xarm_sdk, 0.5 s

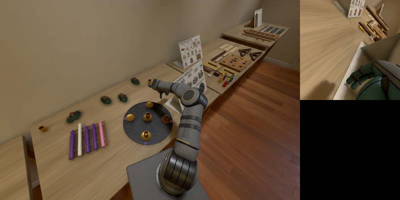R 577 -219 92, 0 0 -100, 35 -94 0, 48, tips 13 9 104, 17 70 105, 4 70 105. Base. Head -22 48. Camera 11 130 766, 62 -25 -74, -37 -93 0
arm.set_servo_cartesian([576.7, -219.1, 91.6, 179.9, -0.2, 20.7])
arm.set_gripper_position(503)
arm.move_thumb(12.6, 9.3, 104.3)
arm.move_index(17.3, 69.7, 104.9)
arm.move_middle(3.7, 69.6, 105.1)
base.move(0.0, 0.0, 0.0)
head.move(-22.0, 48.0)

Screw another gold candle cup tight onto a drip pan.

arm.set_servo_cartesian([577.5, -219.6, 91.1, 180.1, -0.1, 20.7])
arm.set_gripper_position(512)
arm.move_thumb(12.6, 8.5, 104.3)
arm.move_index(17.2, 69.9, 104.9)
arm.move_middle(3.7, 69.8, 105.1)
base.move(97.6, -106.9, 9.0)
